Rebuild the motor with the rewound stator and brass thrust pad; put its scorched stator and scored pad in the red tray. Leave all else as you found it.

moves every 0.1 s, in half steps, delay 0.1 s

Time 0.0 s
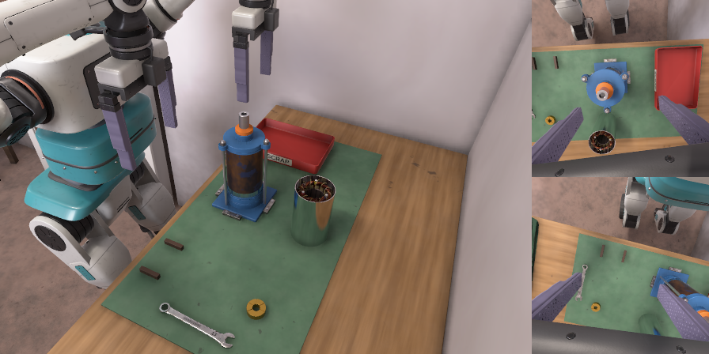C541 R450607393500600500533500594128e399553340 L496604446500600500533500594128e479550518

hold
R500494500 L500494500
R500480500e500482500 L500480500e500482500
R500464500e500464500 L500464500e500464500
R500454500e500456500 L500454500e500456500
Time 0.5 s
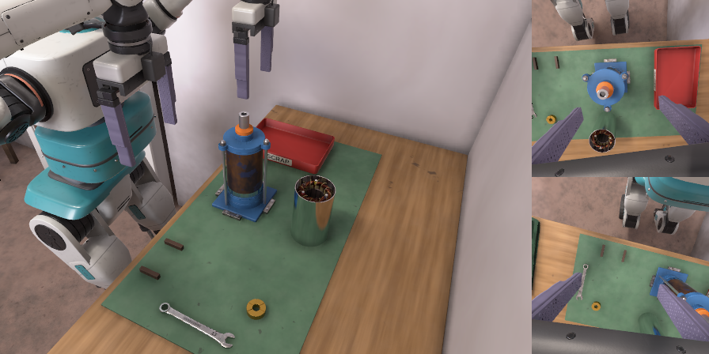C541 R451604393500600500533500594128e399551340 L496600446500600500533500594128e479548518

R500452500e500456502 L500452500e498456498
R500456500e500458502 L500456500e498458498
R500466500e500462500 L500466500e502462500
R500480500e500470496 L500480500e504470502
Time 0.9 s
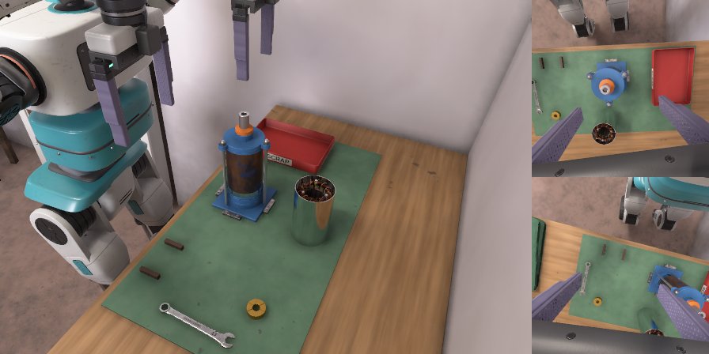C541 R450594393500600500533500594128e399542340 L496590446500600500533500594128e479538518

hold
hold
L500500500
hold
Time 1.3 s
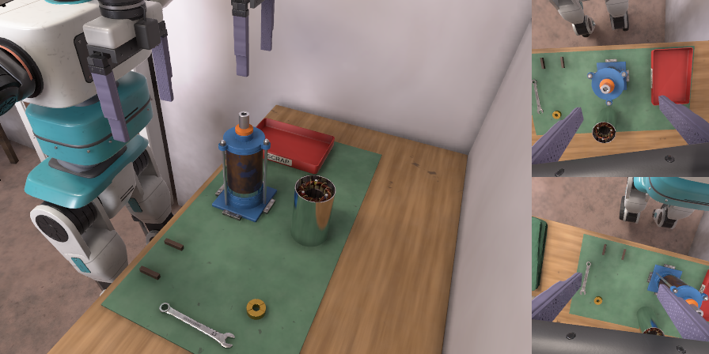C541 R451592393500600500533500594128e399538340 L496589446500600500533500594128e479535518

hold
B499500504
B497500516
B494500533
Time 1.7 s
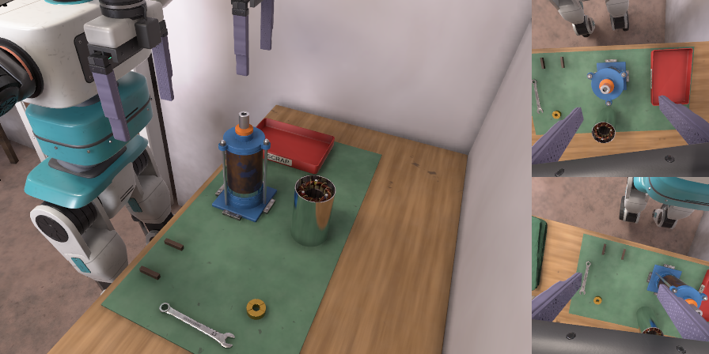C541 R451592393500600500532500595128e399538340 L496589447500600500532500595128e479535518

L500500504 B491500549
R500498504 B488499559
B487499564
L498498500 B487499565
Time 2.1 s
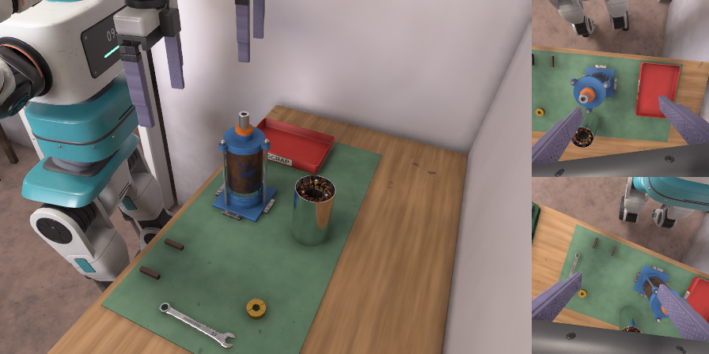C541 R457592405500600500517500599128e412538344 L493589466500600500517500599128e467535532

B489499560
B491500549
B493500534
B496500518
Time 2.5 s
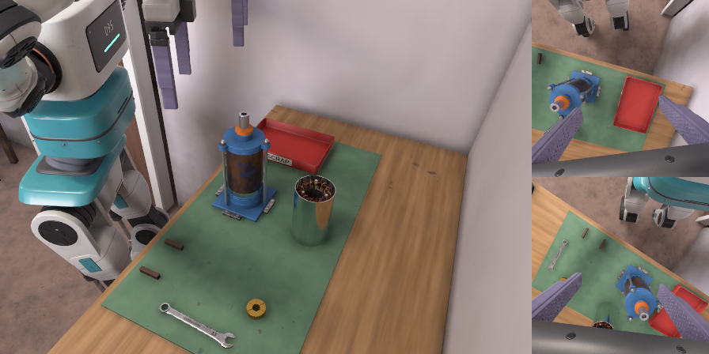C541 R460592419500600500500500600128e428538352 L486589485500600500500500600128e447535546

L500500496
R502502496
hold
R498500500
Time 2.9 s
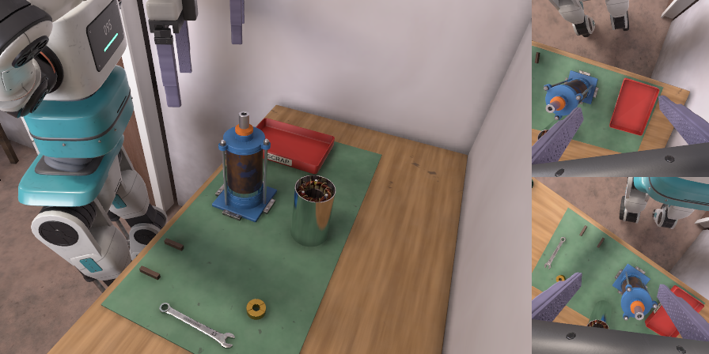C541 R461592420500600500498500600128e430538353 L485589486500600500498500600128e444535548

L500500500
hold
hold
hold
R500498500500500500460 L498502504
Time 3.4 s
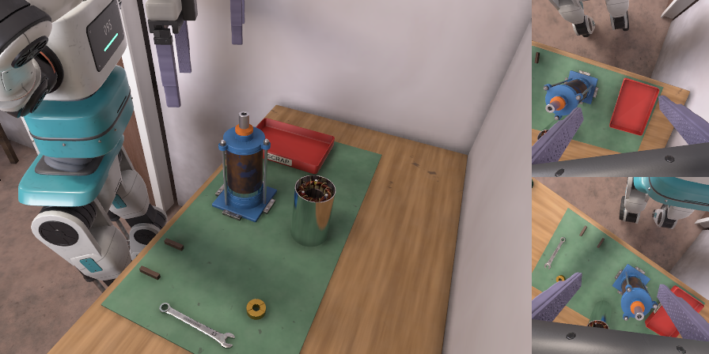C541 R460592420500600500498500600128e430538353 L485589486500600500498500600128e444535548

R504492504500504500460 L495508518500494500500
R512488507500510500460 L492516536500488500500
R523500515500520500500 L489526559500482500500
R531518519500530500460 L485536575500476500500
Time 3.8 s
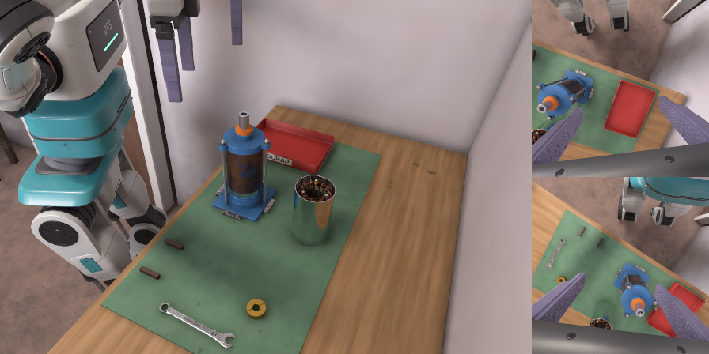C541 R462591421500600500504500600107e431537354 L483591492500600500492500600128e443536552

R537526522500534500460 L484542583500474500500e465520574
R537526522500534500465 L482544583500474500500e461522570
R537526522500534498500 L480544583500472500500e459528568
R537526522500534498500 L482544583500472502500e459534564
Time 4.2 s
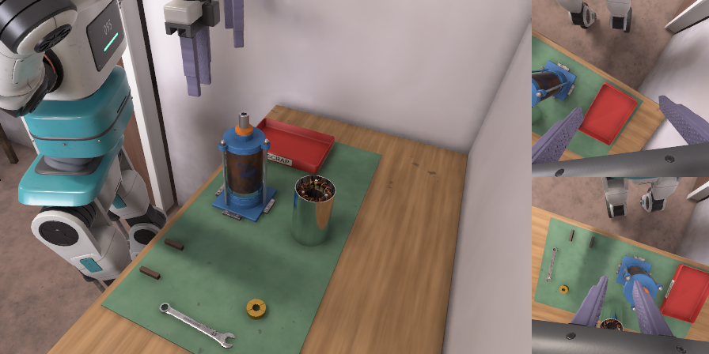C541 R470596426500600500529500596042e435536359 L479601510501600500472501596128e435540568

R537526522500534500500 L482542583500474502500e459536560
R537528520500534500500 L482542579500476500500e458536554
R537528522500534498500 L485536567502478500500
R537526522500534498500 L488526551502484502500
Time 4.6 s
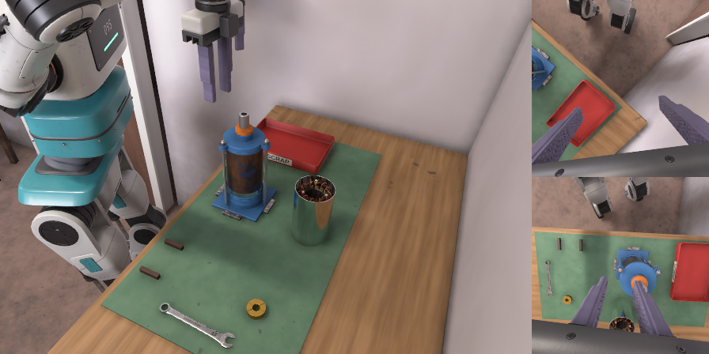C541 R478602431500600499553501585042e440535366 L475610528501600499454501589128e425548582

R537526520500534500500 L495514526500492502500
R537528520502532498500e517500531 L498504508
R535536520502532498500e517502531 L500500500502500500500
R533544521500530500500
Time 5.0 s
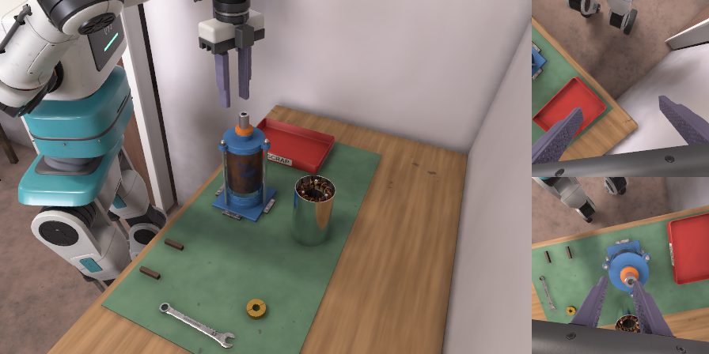C541 R486608436500600500573500568042e445535373 L474613533500600499449501586128e422553586

R521552513500518500500
R508556506500506498500
R502548500502502498500
R500536498
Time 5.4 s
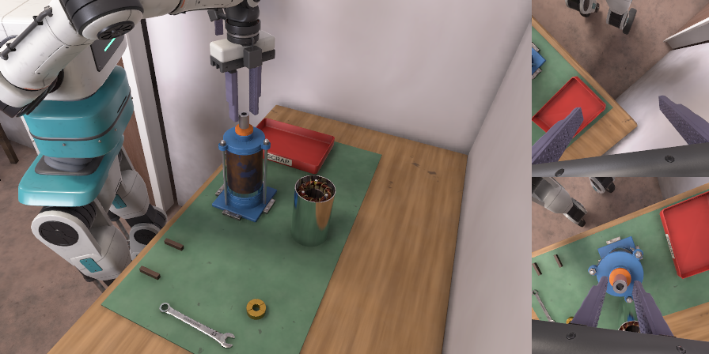C541 R490620439500600499581501559042e449539377 L474613532500600500449500586128e422552586

R500518500
hold
R500500500
R500500500500500500460
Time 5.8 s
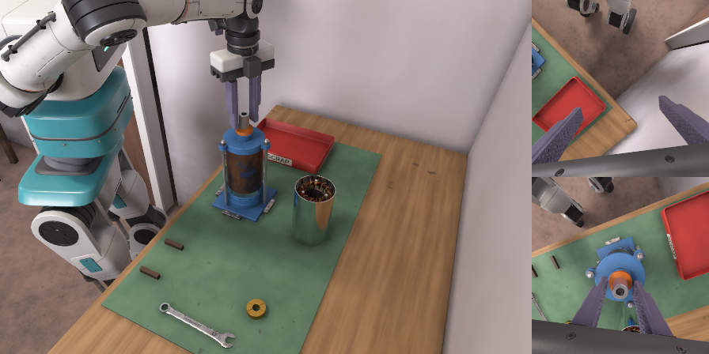C541 R490624439500600500581500559042e450541376 L474613532500600500449500586128e422552586

R500500500500500500460
R500500500500500500460
hold
R500498500500500500463
hold
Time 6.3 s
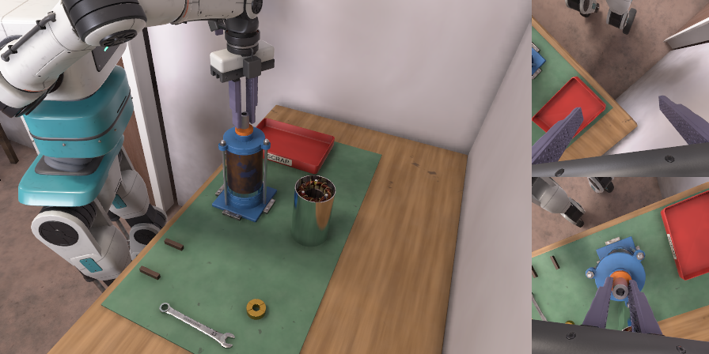C541 R490624438500600500581500559023e450541376 L474613532500600500449500586128e422552586

hold
R500500500
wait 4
R500480500
R500460498e488482505
R500452492500504500500
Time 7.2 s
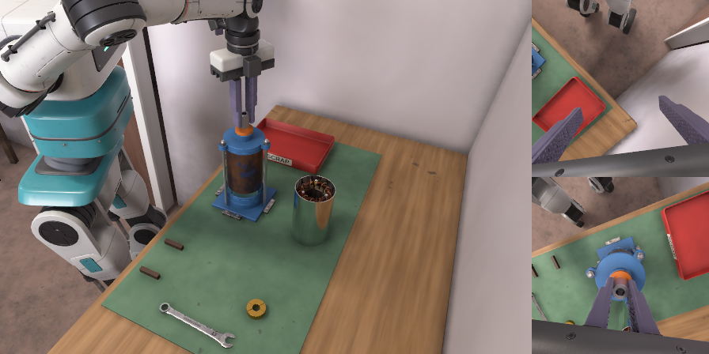C541 R490622438500600500581500559023e450540376 L474613532500600500449500586128e422552586

R501458480498508500500
R504490452500520500500
R505528428500530500500
R504558422500532500500
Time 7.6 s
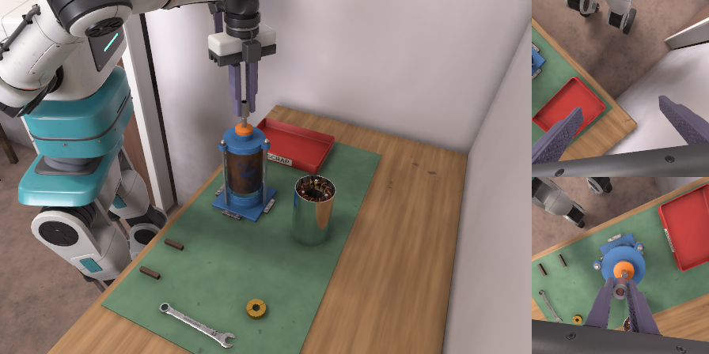C541 R491615433500600500585500552023e446537373 L474613533500600500449500586128e422552586

R503572428500530500500
R503578430500530500500e496548446
R505578430498530500500e499564442
R505578430500528500500e496562446
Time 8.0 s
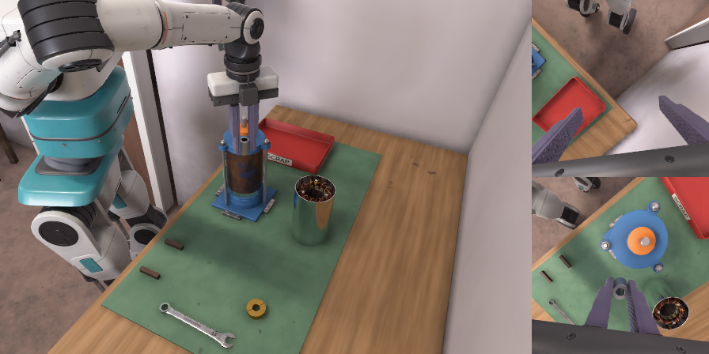C541 R492630417500600500595500530023e444545361 L474613533500600500449500586128e422552586

R503578432500528500500e490560450 L500500500
R503578432500530500500e486558455
R505578430500530500500e484562459
R505578430498530498500e482554465
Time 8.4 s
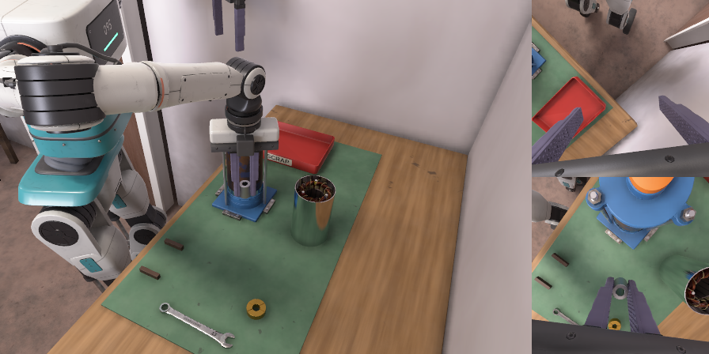C541 R492647401500600500600500508023e442559349 L474613532500600500449500586128e422552586

R503578430498530498500e483556469
R503576430500528500500e481554471
R505576432500528500500
R505574434500528498500
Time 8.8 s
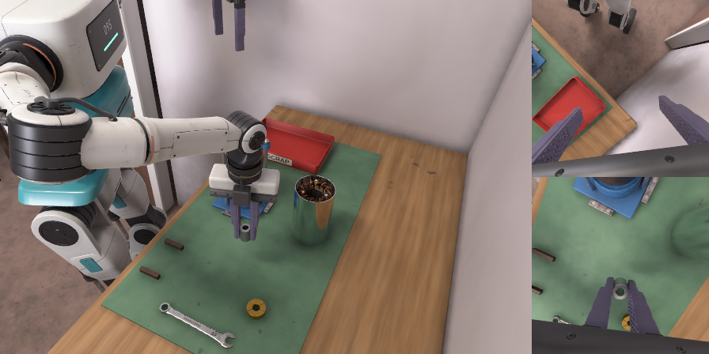C541 R493665386500600500599500485023e438572342 L474613532500600500449500586128e422552586

R503568442500524498500e485542485
R500554462500516500500e494536492
R501538484500508500517
R502518498
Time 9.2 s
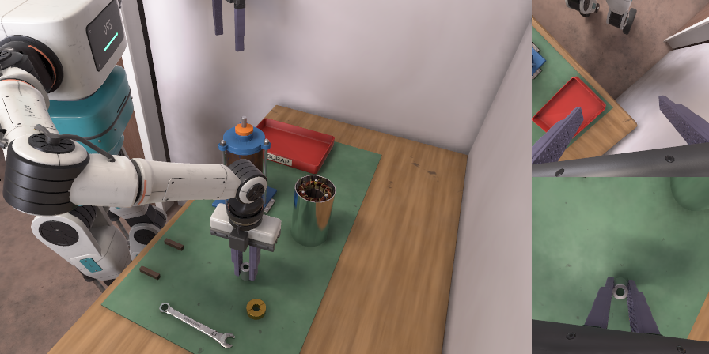C541 R494680373500600500595500468023e436580339 L474613532500600500449500586128e422552586

hold
hold
hold
hold
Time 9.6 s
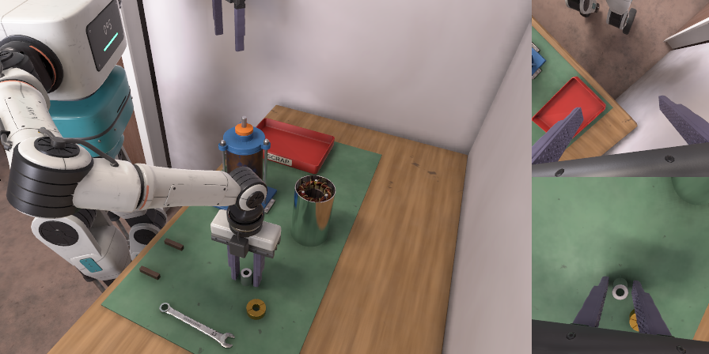C541 R494682373500600500594500467040e436581339 L474613532500600500449500586128e422552586

R500478500
R500454500
R500436508500502500500
R499426518500506500504
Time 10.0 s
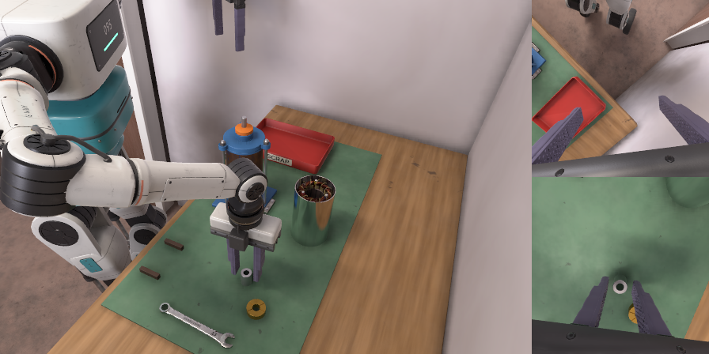C541 R494676373500600500594500467040e435579338 L474613532500600500449500586128e422552586

R498424538500514500500
R497424558500522500507
R495426568498524502500e523466521
R495426568500524502503e523458525
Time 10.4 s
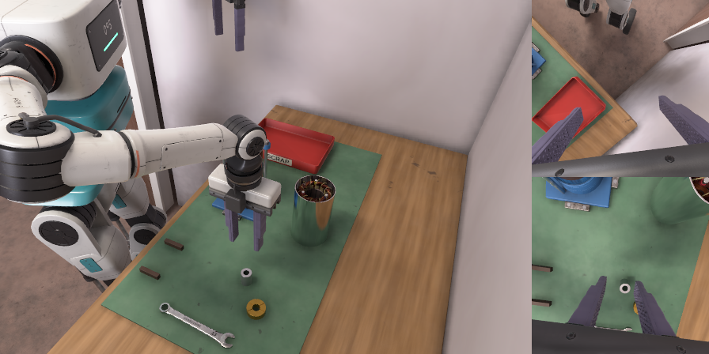C541 R494658383501600500589499455047e434574339 L474613532500600500449500586128e422552586

R495426568500526500500e523462527
R495428568500526500503e523468527
R497428568500524502500e526464533
R497426568502524502503e524460535
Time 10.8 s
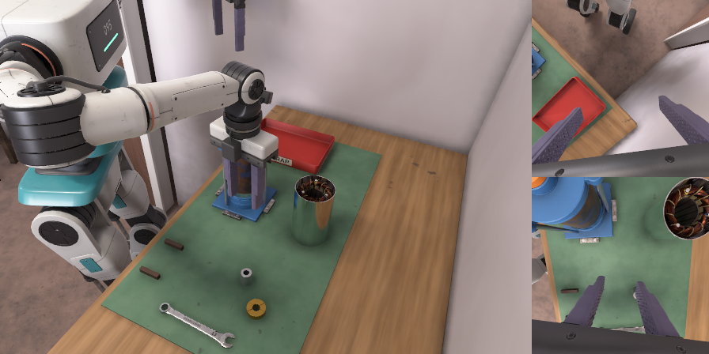C541 R492642398501600500579499439053e439565344 L474613532500600500449500586128e422552586

R497426568502526500500e522458539
R497426568500526500503
R497428568500526500500
R497432572500526500500
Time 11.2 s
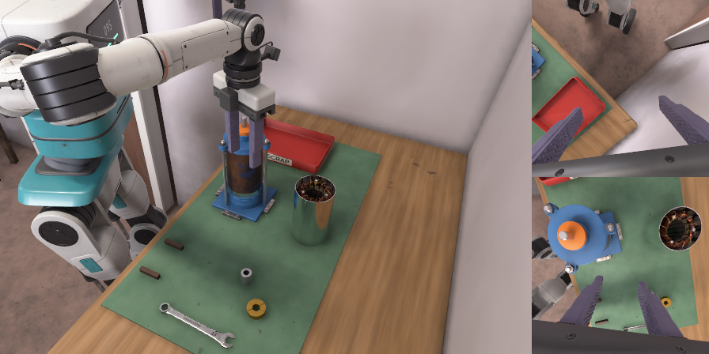C541 R492626413500600500566499425059e445556353 L474613532500600500449500586128e422552586

R496444580500530500500
R494462586500532500500
R496490580502530500500
R497518568502524500500
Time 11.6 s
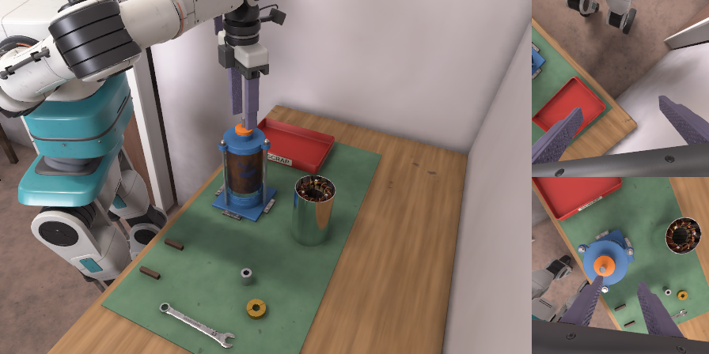C541 R491615431500600499547499412059e450548366 L474613533500600500449500586128e422552586

R498542540500514500500e517502529
R501554514500506500500e512512509
R500550502e508518496
R500540498e506516494
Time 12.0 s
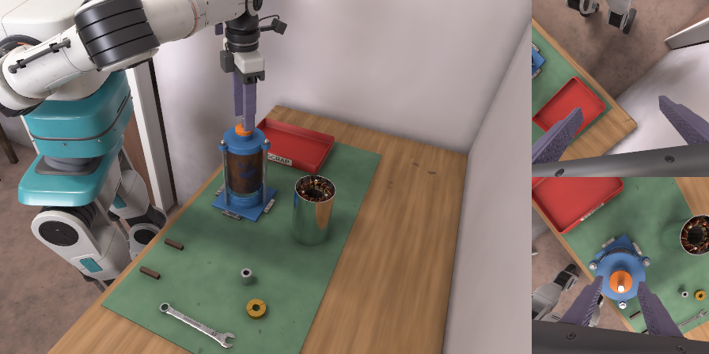C541 R490624439500600499538499408059e454548374 L474613533500600500449500586128e422552586

R500520498e502508496
R500506500
hold
R500500500500500500460
R500500500500500500460
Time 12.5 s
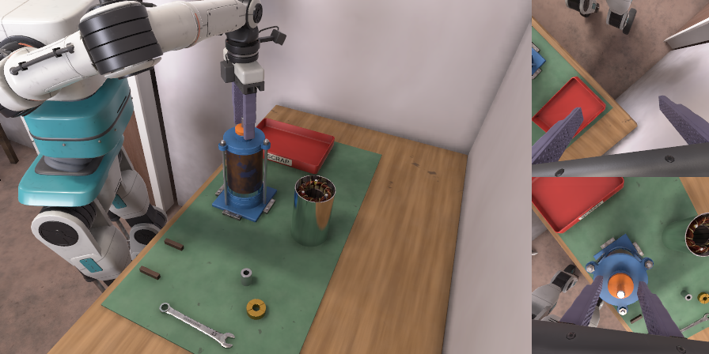C541 R490628439500600499538499408059e455551373 L474613532500600500449500586128e422552586

R500500500500500500460
R500500500500500500460
R500500500500500500490
R500500500500500500490
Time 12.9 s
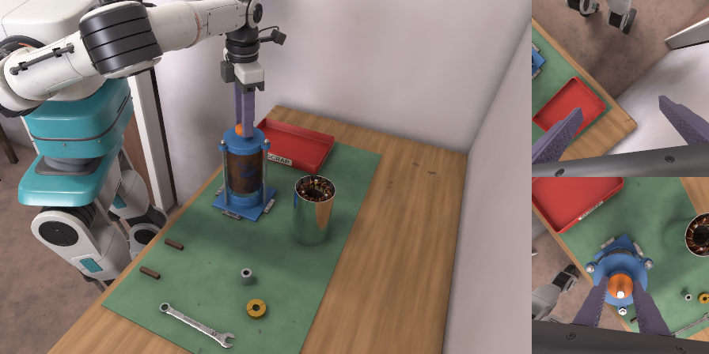C541 R490628438500600499538499408041e455551373 L474613532500600500449500586128e422552586

R500500500500500500490
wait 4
R500480500
R500458500
R500448500
R500448496500502500500
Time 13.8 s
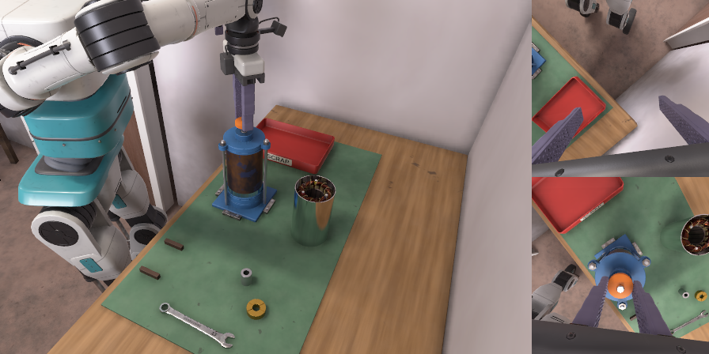C541 R490622438500600500538500408041e454549373 L474613532500600500449500586128e422552586

R495464472500512500500
R490486446500522500500
R485518431500528500500
R485548427500532500500e469516439
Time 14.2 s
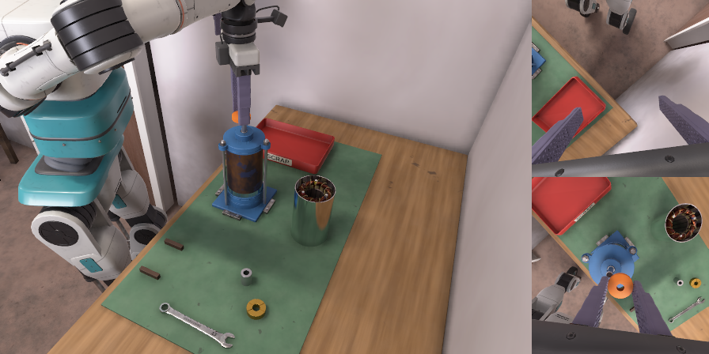C541 R489616431501600500527500404041e450546368 L474613532500600500449500586128e422552586

R487570431500530502500e474524445
R489582436500528500500
R487588439500528500500
R487588439500526500500
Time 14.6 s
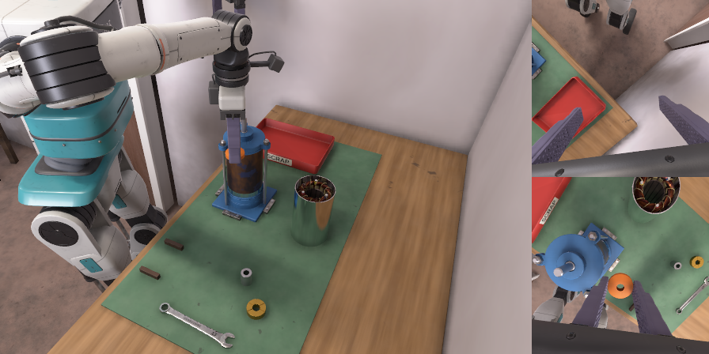C541 R486633415500600500504500400041e444552355 L474613532500600500449500586128e422552586

R487588439498526500500
R487588441498526500500
R487588441500526500500
R487588439500526500500e474556461
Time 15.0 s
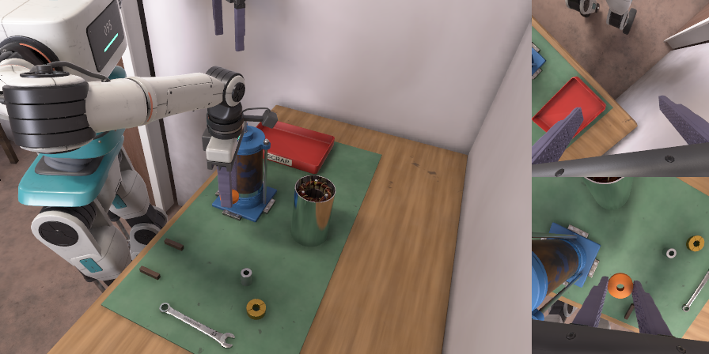C541 R483652402500600500484500401041e440562346 L474613532500600500449500586128e422552586

R489588438500526500500e472560463
R489586440500526498500e471558467
R489584442498524498500
R490576450498522500500
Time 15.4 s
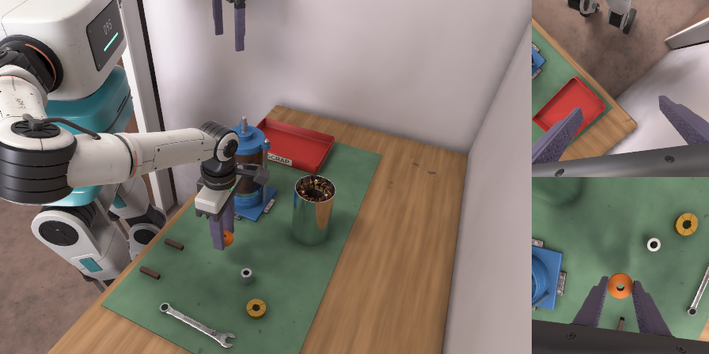C541 R481672389500600500465500406041e434574338 L474613532500600500449500586128e422552586

R495560468500514500500e485536489
R497540486500506498517
R498520496
R500504500500500500500
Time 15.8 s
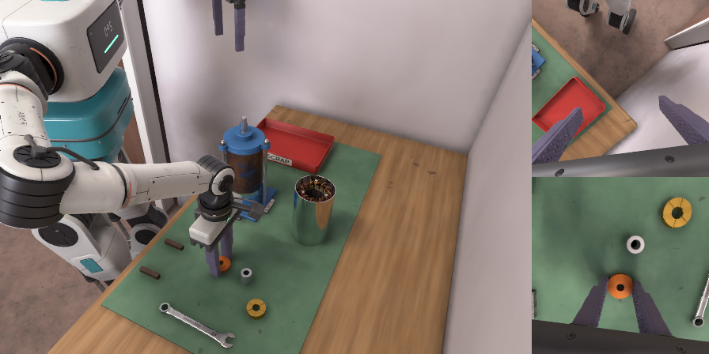C541 R479684383500600500457500410041e431582336 L474613532500600500449500586128e422553586

hold
hold
hold
hold
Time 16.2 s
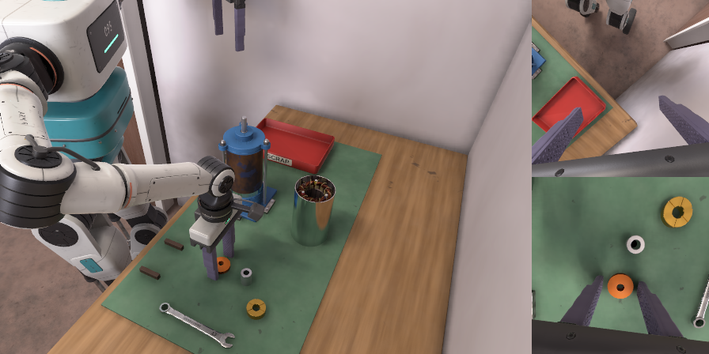C541 R479684383500600500456500410058e431582336 L474613532500600500449500586128e422553586

hold
R500478500
R500458494500500500495
R490456466
R481466437500500500489
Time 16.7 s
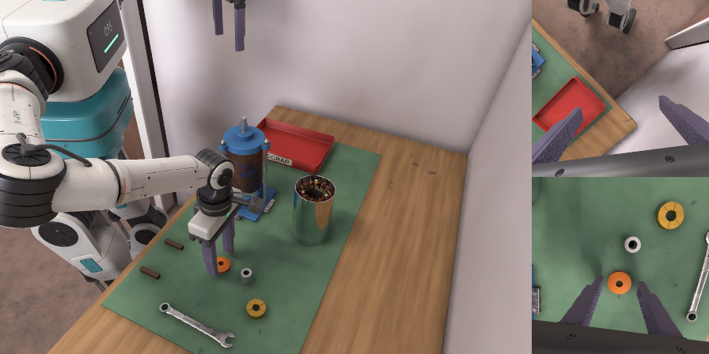C541 R479678381500600500457500410058e430581335 L474613533500600500449500586128e422553586

R476478417
R474488407500500500493
R474494405
R474496407500500502496
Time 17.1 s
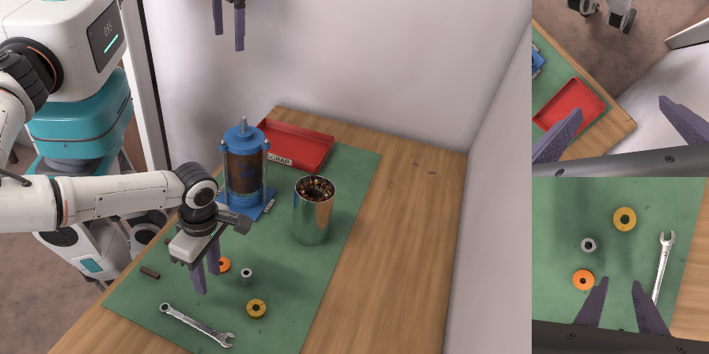C541 R474673363501600500457501410040e414582328 L474613532500600500449500586128e422553586

R478496421
R483496443498500500500
R491498470
R498500490
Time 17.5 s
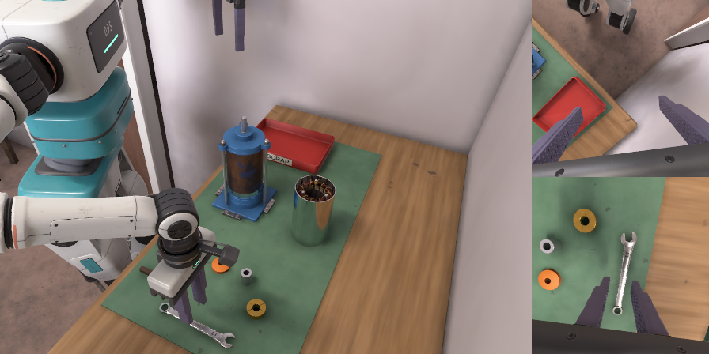C541 R470673347500600500457500410036e401584325 L474613532500600500449500586128e422553586

hold
R500500500
R500502500500500500497
R502514500
R502530500e514494501
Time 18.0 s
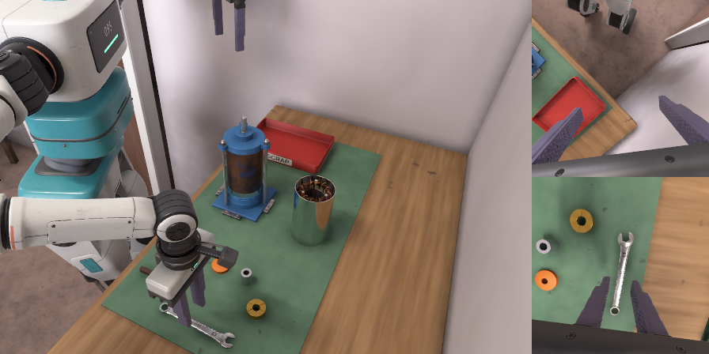C541 R470673347500600500457500410036e401584325 L474613532500600500449500586128e422553586

R502540500
R502542500
R500536500
R502524502
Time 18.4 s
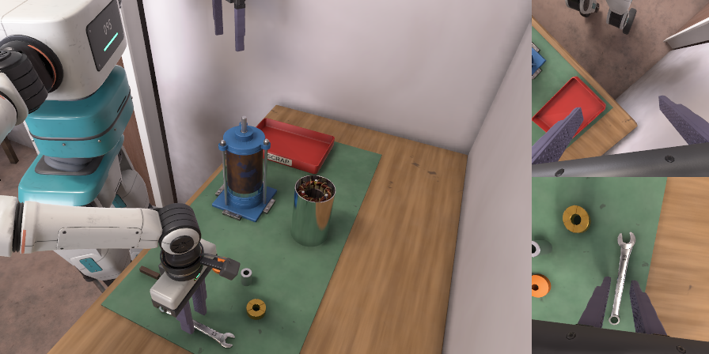C541 R470681347500600500457500410033e404584326 L474613532500600500449500586128e422552586

R500512500500500500497
hold
hold
hold
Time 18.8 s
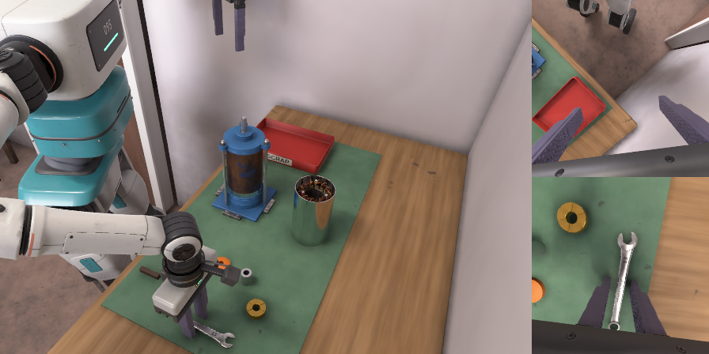C541 R470684347500600500457500410031e406584326 L474613532500600500449500586128e422552586

hold
hold
R500500500500500500470
hold
hold
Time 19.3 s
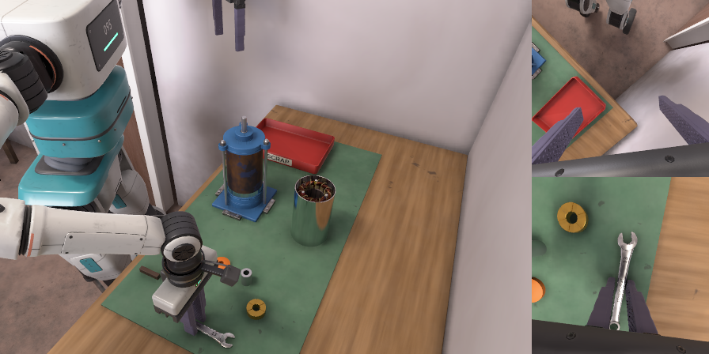C541 R470684347500600500457500410013e405584326 L474613532500600500449500586128e422552586

hold
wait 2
R501482512
R501462528
R500448552500504500500
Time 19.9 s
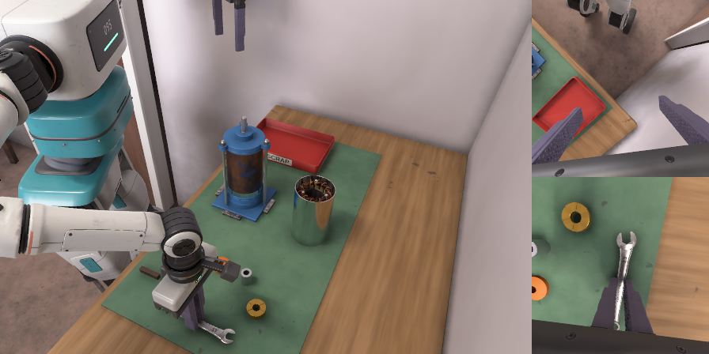C541 R470681349500600500457500410012e405584326 L474613532500600500449500586128e422552586

R501442572500506500500
R502440582500504500500
R500440584500504500500
R500440584500504500500
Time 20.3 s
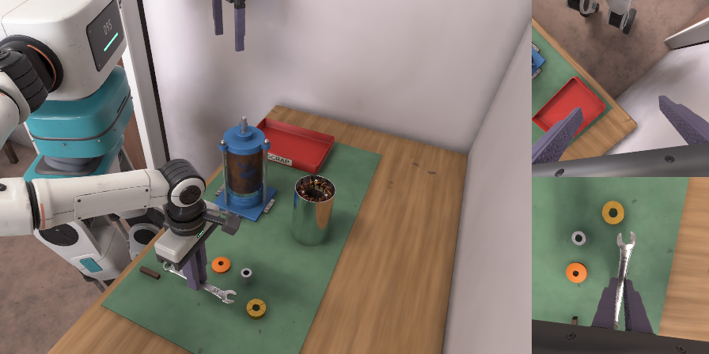C541 R470669364501600499454500411012e407582326 L474613532500600500449500586128e422552586

R500440584502506502500
R500440584502506502500
R500440584
R500440584500504500500e557464525
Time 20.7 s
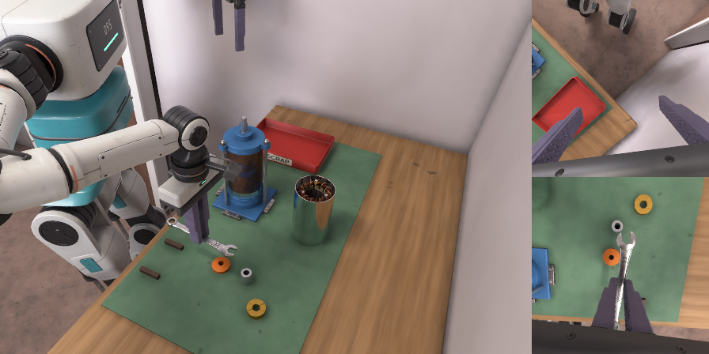C541 R470655383500600500450500413012e416579329 L474613532500600500449500586128e422552586

R500440582500506500500e557462529
R500440582502506500500e556460536
R500440584502504500500
R502440584502504500500
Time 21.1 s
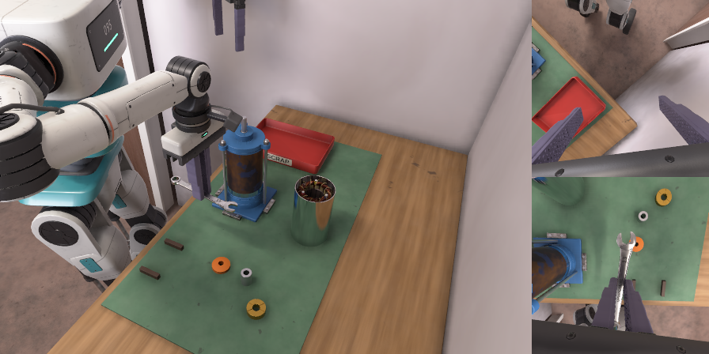C541 R470642401501600499447500415012e429571336 L474613532500600500449500586128e422552586

R502440584500506502500
R500440584500506502500
R500442586502504500500
R500448588502504498500
